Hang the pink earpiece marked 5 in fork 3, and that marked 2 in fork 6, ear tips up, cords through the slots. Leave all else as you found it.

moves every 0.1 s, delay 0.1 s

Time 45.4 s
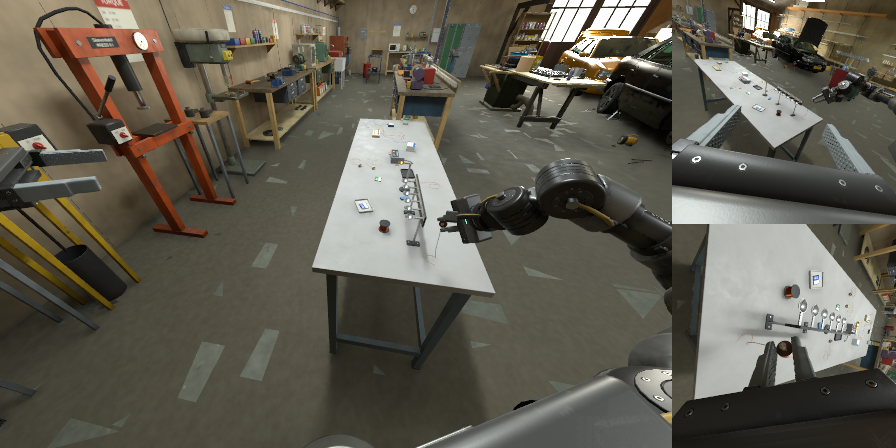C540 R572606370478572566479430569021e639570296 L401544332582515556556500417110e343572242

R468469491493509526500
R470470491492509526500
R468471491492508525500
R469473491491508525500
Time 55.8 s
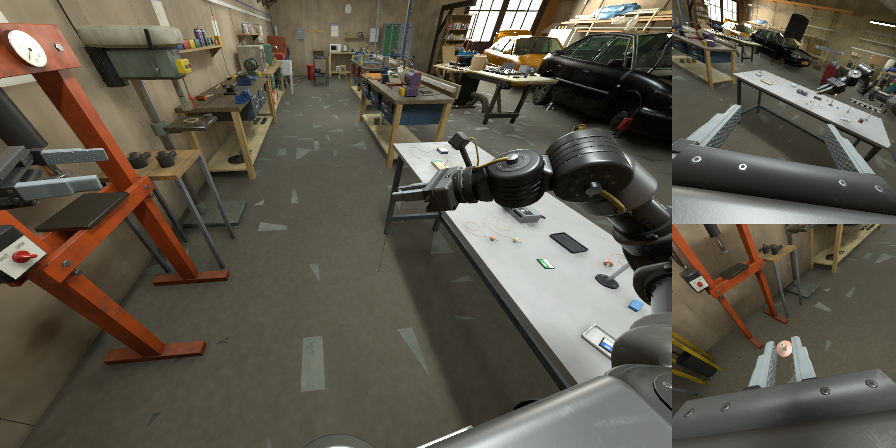C540 R533574359429547552559500581021e633570304 L401544332582515556556500417110e343572242

B531499439
B531498435
B534498430
L502500500 B535498427
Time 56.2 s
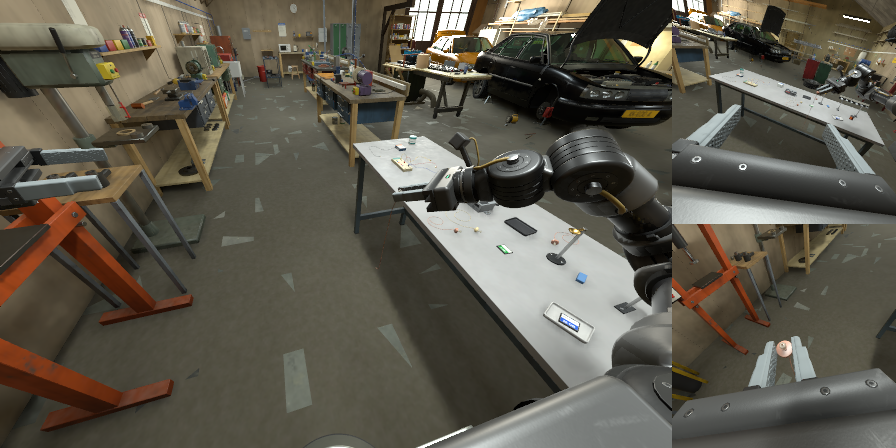C540 R533575359429547552559500581021e634570304 L401544332582515556556500417110e344572242

L502500501 B537498426
L501500501 B538497421
R501500500 B539497418
B539497417
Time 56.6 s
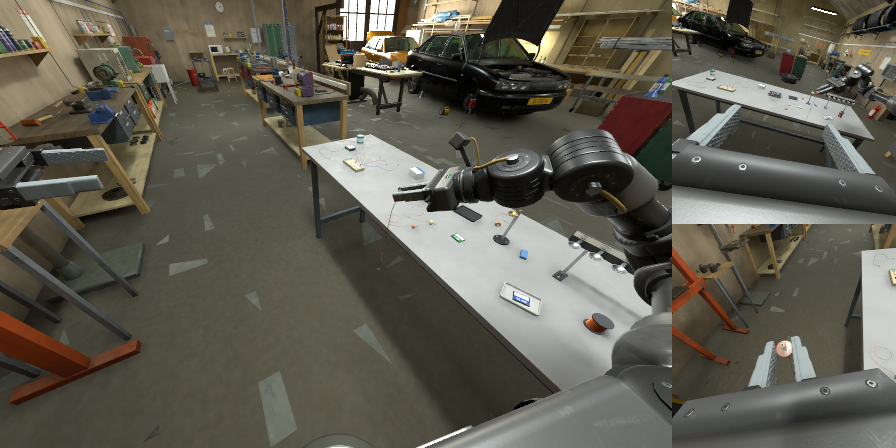C540 R533574359429547552559500581021e634570304 L401544332582515556556500417110e344572242

B541497415
B542496412
L501500501 B542496412
B543496411
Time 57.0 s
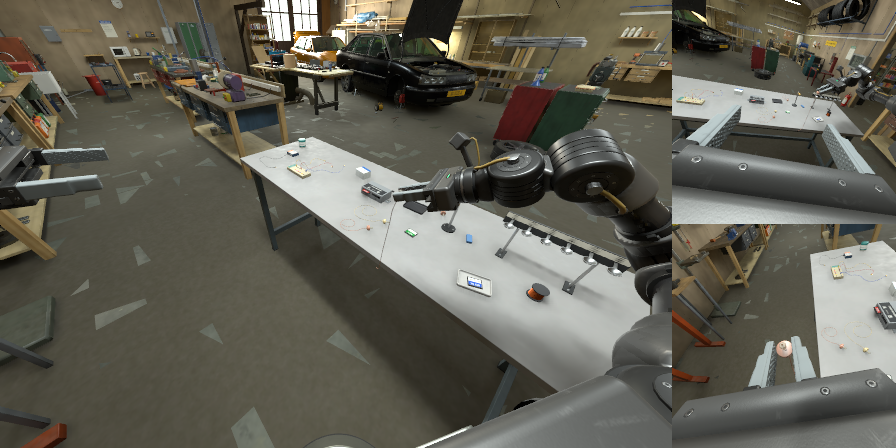C540 R533574359429547552559500581021e634570304 L401544332582515556556500417110e343572242

R502500500 B542496414
B543496412
B542496413
B542496413
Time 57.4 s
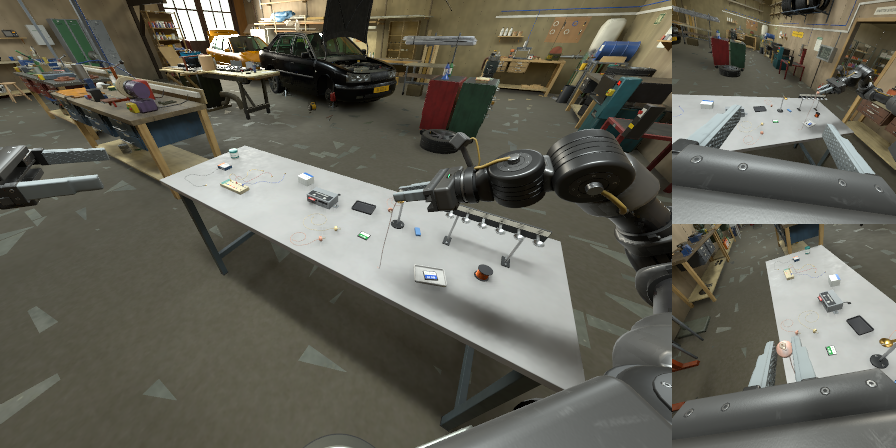C540 R533575359429547552559500581021e634569303 L402544332582515556556500417110e344572242

B541496415
B542496416
B541496418
B540496419
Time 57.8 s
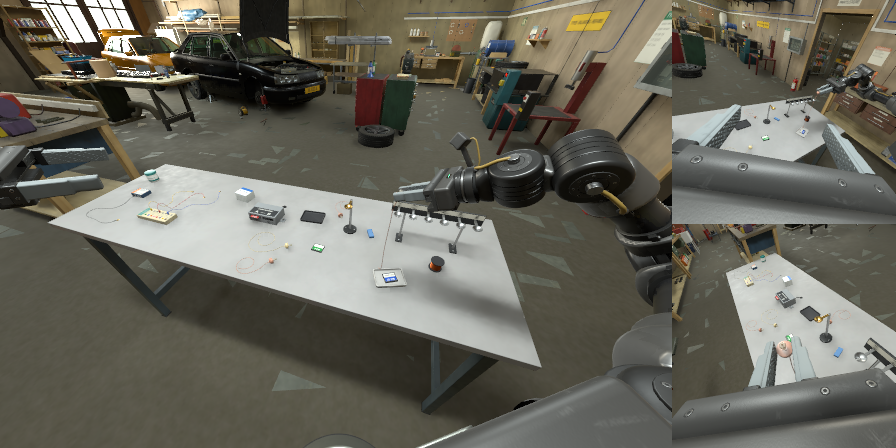C540 R533574359429547552559500581021e634569303 L401544332582515556556500417110e344572242

B539496421
B537497425
B536497429
B535497431
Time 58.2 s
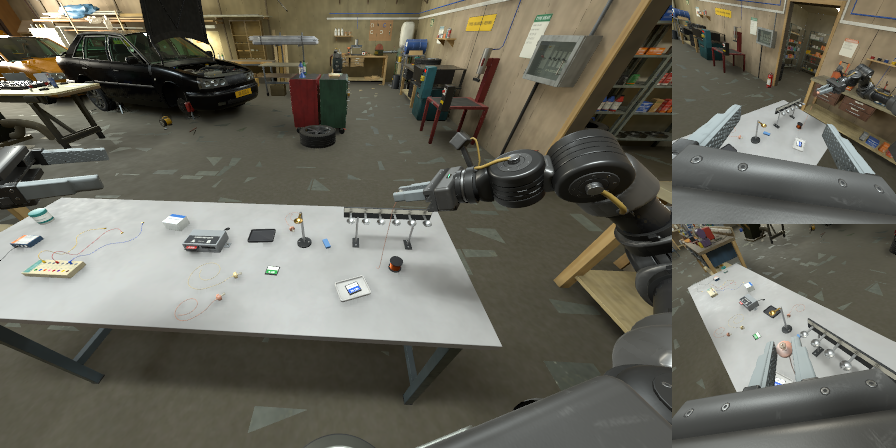C540 R533575359429547552559500581021e634569303 L402544332582515556556500417110e343572242

B534497433
R500500500 L500500499 B532498437
B530498442
B529498445
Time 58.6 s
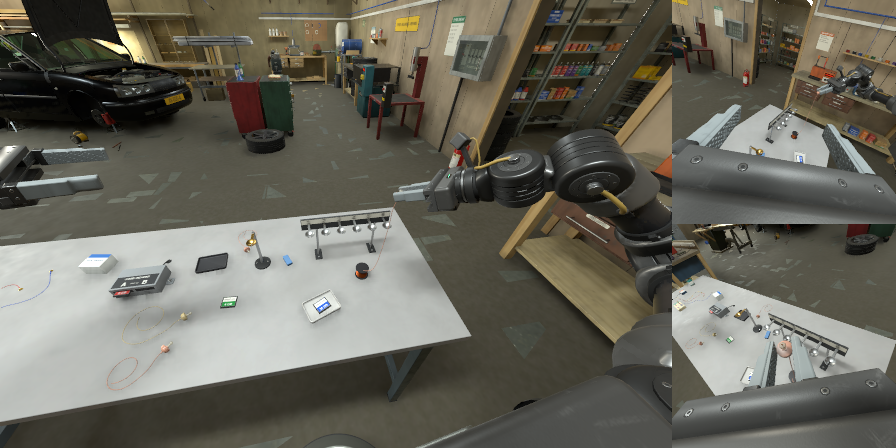C540 R533575359429547552559500581021e634569303 L401544332582515556556500417110e343572242

B527498448
B525498453
R499500500 B522499458
B520499462
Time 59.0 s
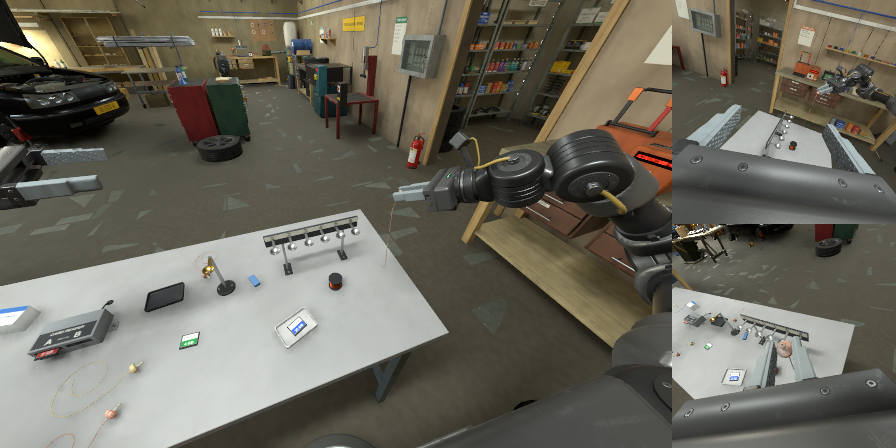C540 R533575359429547552559500581021e634570303 L401544332582515556556500417110e343572242

L499499498 B518499465
B516499468
B513499474
B511499479
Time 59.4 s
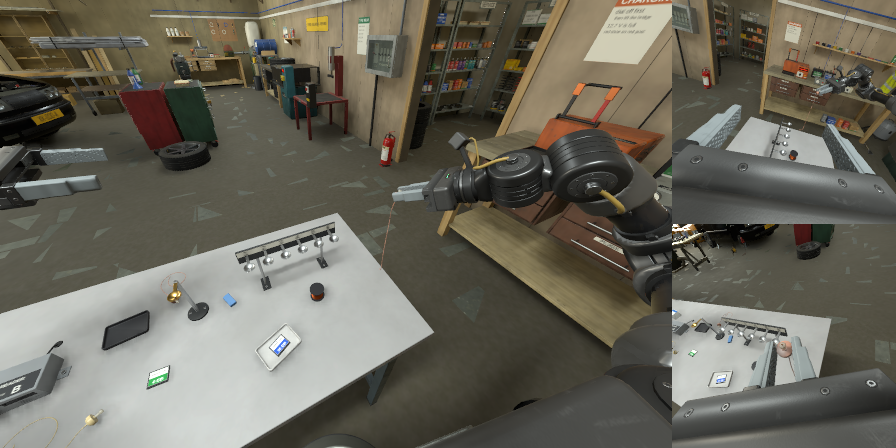C540 R533575359429547552559500581021e633570304 L401544332582515556556500417110e343572242

B508499483
R499499499 L498500498 B506499487
B503499492
hold
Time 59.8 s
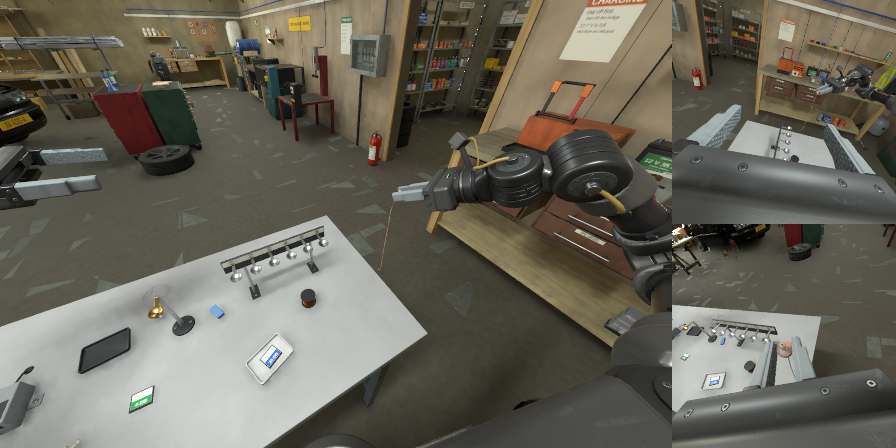C540 R533575359429547552559500581021e633570304 L401544332582515556556500417110e343572242

hold
hold
hold
hold
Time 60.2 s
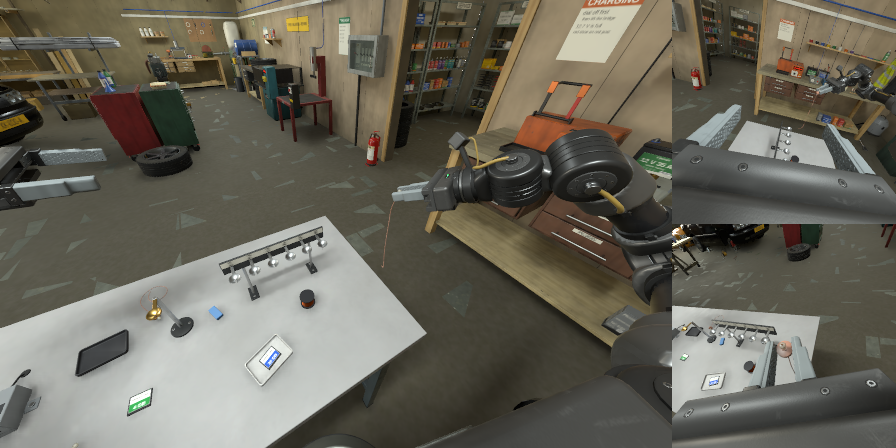C540 R533574359429547552559500581021e633570304 L401544332582515556556501417110e343572242

hold
hold
hold
B500500500
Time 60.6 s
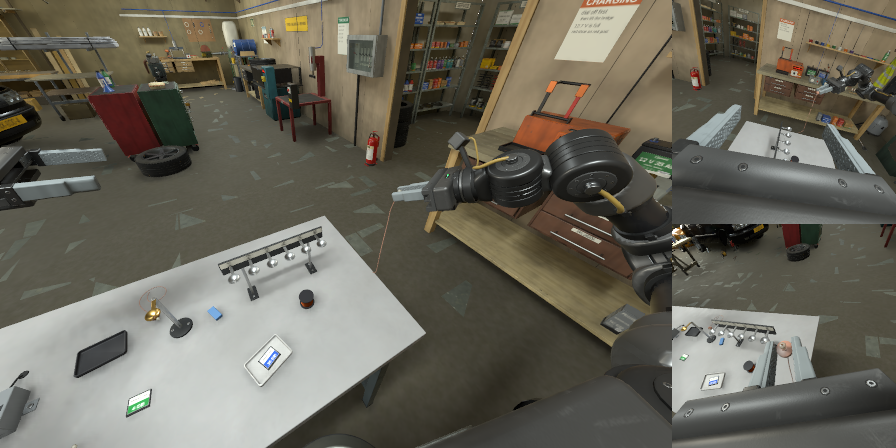C540 R532574359429547552559500581021e633570304 L401544332582515556556500417110e343572242

hold
hold
hold
L498501499496499500500
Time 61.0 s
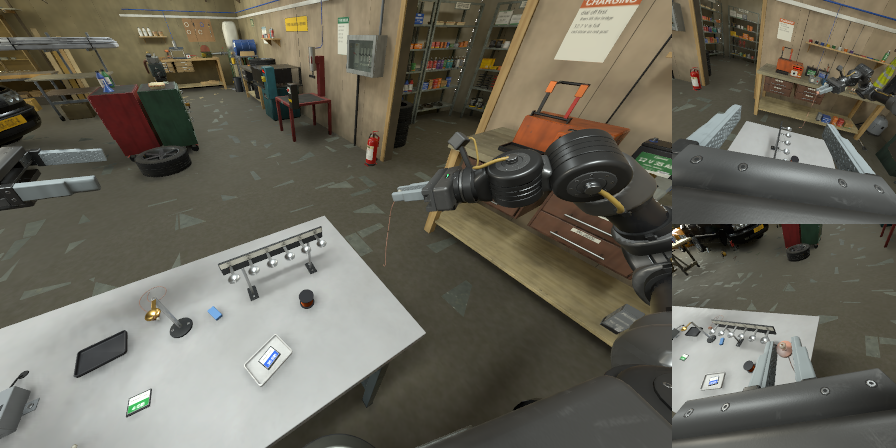C540 R533574359429547552559500581021e633570304 L401544332582515556556500417110e343572242

L496502499491498500500
L493503499485497500500
L491506499481497500500
L489510498477495501500
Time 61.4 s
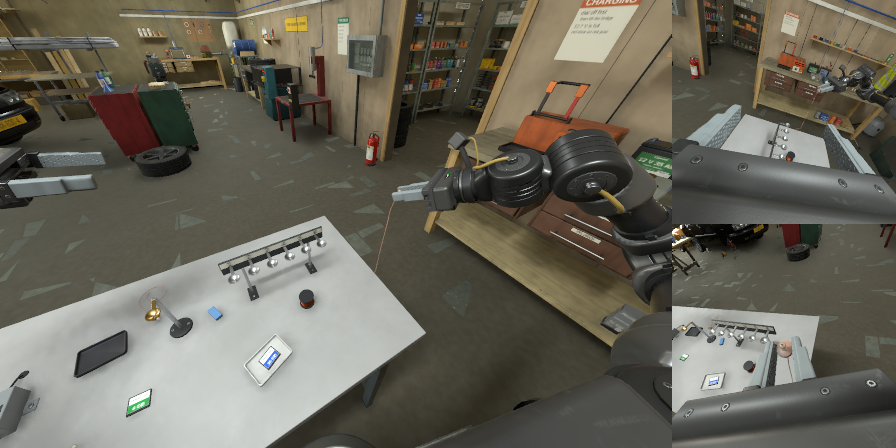C540 R533574359429547552559500581021e633570304 L399545332580521556558492419110e343569242

L487515497474493501500e499472500
L485519497474492501500e498470496
L484524496474491501500e498473496
L485528496474489502500e500477498
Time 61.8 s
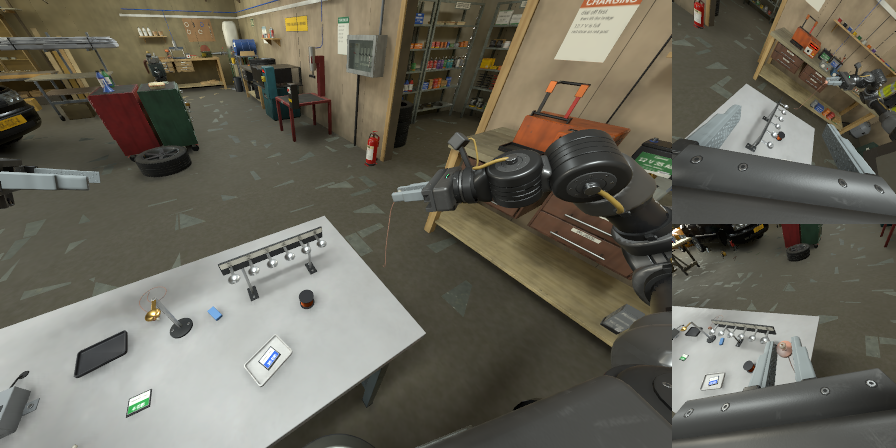C540 R532575359429547552559500581021e633570304 L394550331576539552565466431110e342559243

L485532496474488503500e501478499
L485535496475487503500e501482499
L485536497476487503500e501483500
L485540496476485503500e501487500
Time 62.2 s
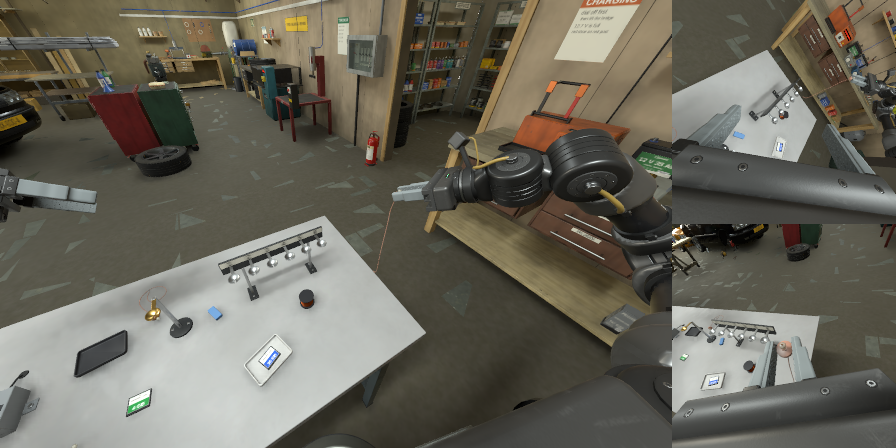C540 R532574359429547552559500581021e633570304 L388562329567558546574448458110e342551242

L485542496477484504500e502488502
L486544496478483505500e502488502
L486546497479483505460e503490505
L486547497479482505500e504494509
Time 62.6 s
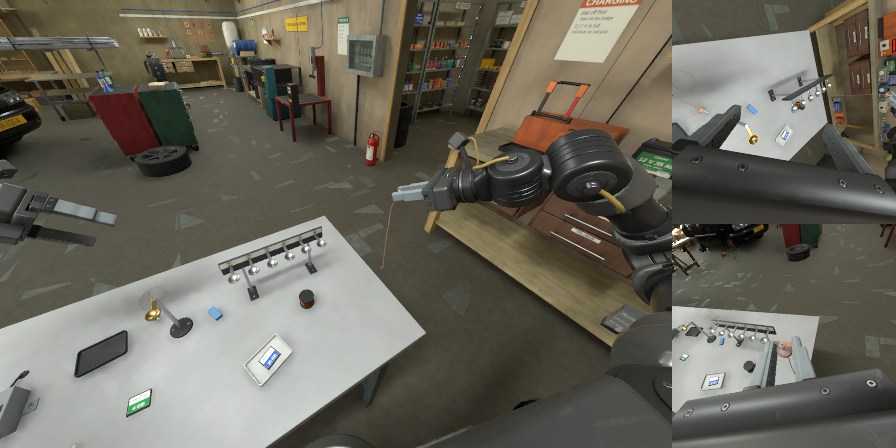C540 R533575359429547552559500581021e633570304 L382579328555575538582444492110e343546243

L486547497480481506500e505493511
L487547497481480507500e505490510
L488547497482480507500e506493513
L489548496483479508500e507496516
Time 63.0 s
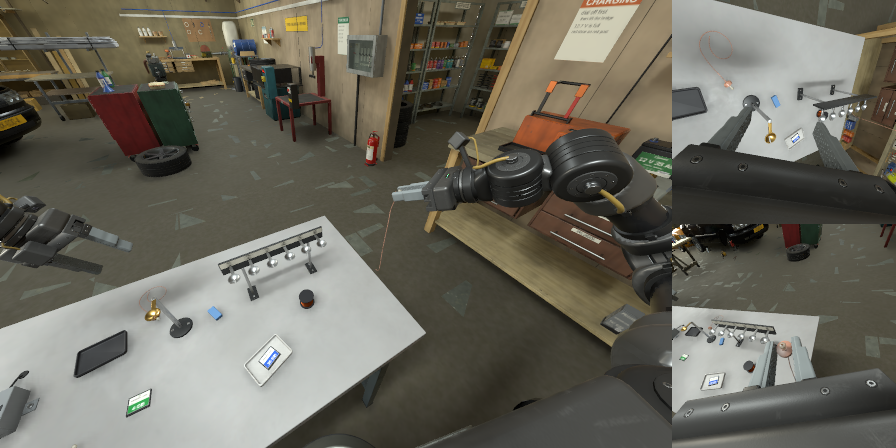C540 R533574359429547552559500581021e633570304 L377598327540587527583453529076e345542246

L490547497484479509500e508502520
L491547497485478509500e509505522
L492546498486477510500
L493543499488477511500e513508527
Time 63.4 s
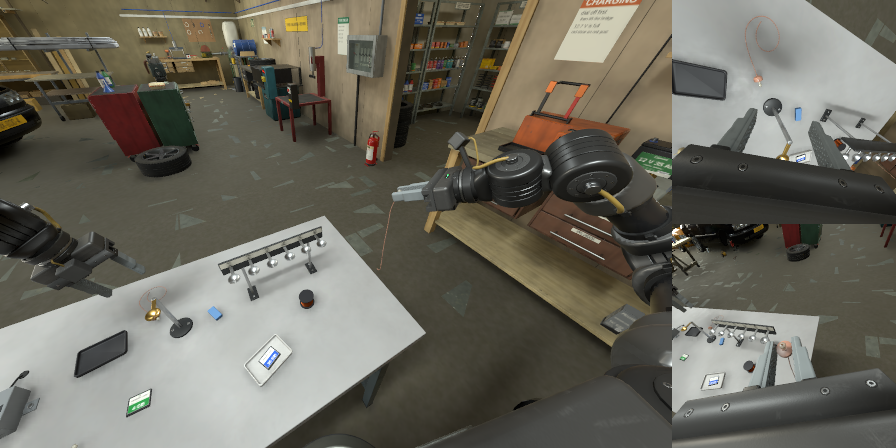C540 R532574359429547552559500581021e633570304 L373617326524596516574472561070e348543254

L494541499489479511500e515507528
L496537499491482509500
L497531499493485508500
L498524499495489506500
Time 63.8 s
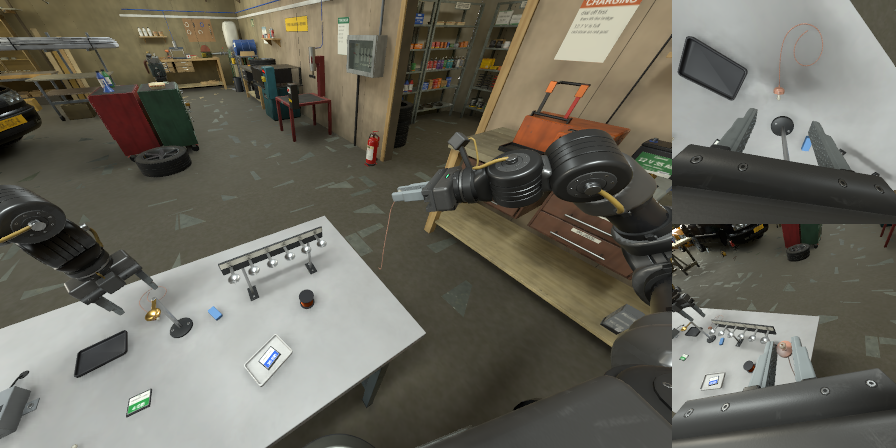C540 R533575359429547552559500581021e633570304 L370633325507600505555492583070e354546265

L499520499497493504500
L499513499499497502500
L500508500500499501500
hold
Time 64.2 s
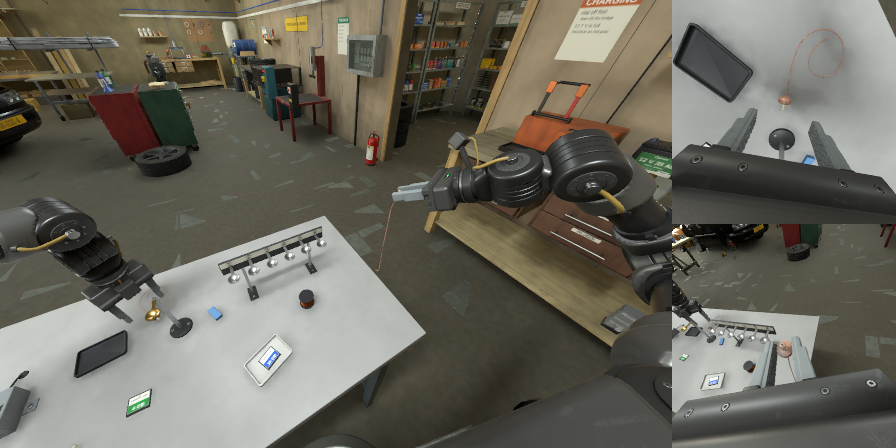C540 R533574359429547552559500581021e633570304 L370642325501600500546500589070e356551270

hold
hold
L500503499500499500500
L500507499
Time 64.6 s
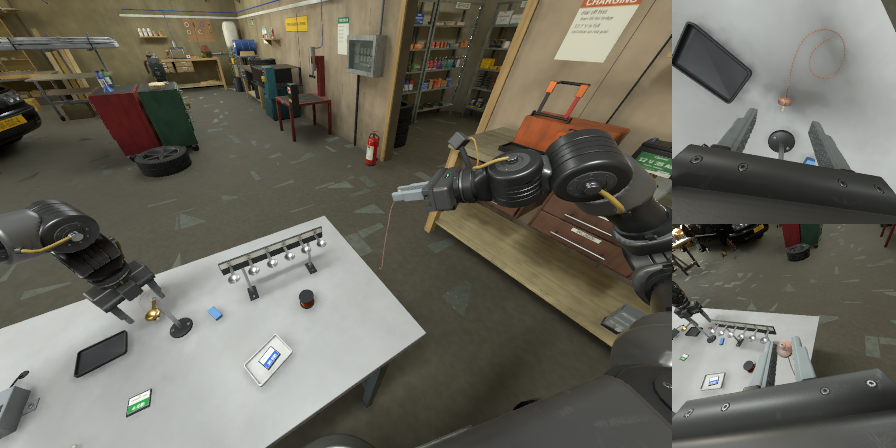C540 R532574359429547552559500581021e633570304 L370643325500600500545500589070e356551270

L500512499
L500514500500499500500
L500518500
L500520500500499500472
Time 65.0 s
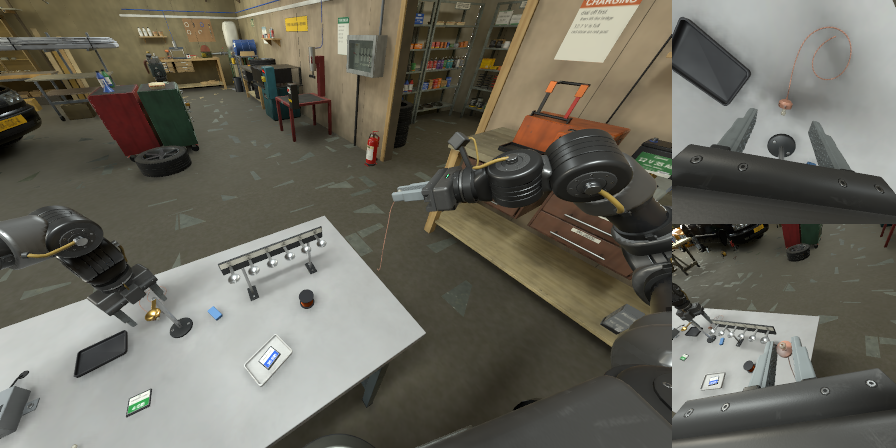C540 R533574359429547552559500581021e633570304 L370647325500600500544500590070e357554270

L500519499
L500516499
L501512500
L500509500
